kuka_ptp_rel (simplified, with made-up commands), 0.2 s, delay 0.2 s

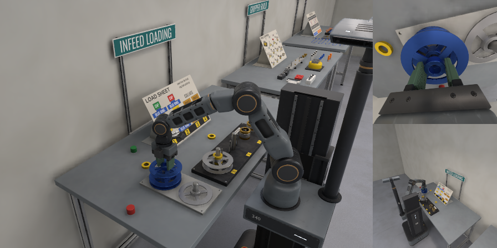R joints 66 26 93 0 61 -66, 254 -439 95, 0 1 -100, 1 100 1, 42. Torso joints 447. Base. Camera 1013 201 824, -72 -50 -48, -57 82 -1

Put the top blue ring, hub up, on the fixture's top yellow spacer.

PTP_REL {A1 3.66, A2 -7.91, A3 8.52, A4 0.01, A5 -0.70, A6 -3.67}
GRIP(30.3)
